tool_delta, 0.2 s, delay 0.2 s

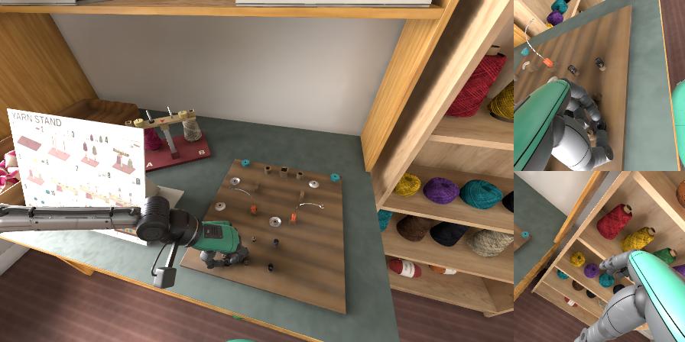R 428 72 139, -1 100 0, 21 0 98, 96, tips 15 -12 123, 21 106 124, 4 106 125, -13 107 122, -28 104 102. L -80 502 199, 2 100 -8, -97 0 -25, 7, tips 17 -30 107, 18 -60 108, 7 -43 74, -10 -40 66, -22 -39 59. Base. Head 12 39. Camera 508, -1 70 72, 100 2 0

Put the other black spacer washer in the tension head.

R500500500t500500500i500500500r500500500 L500500501500500500494t501496498i501504499m500500497r500500497l501500498 B500500500 E501500
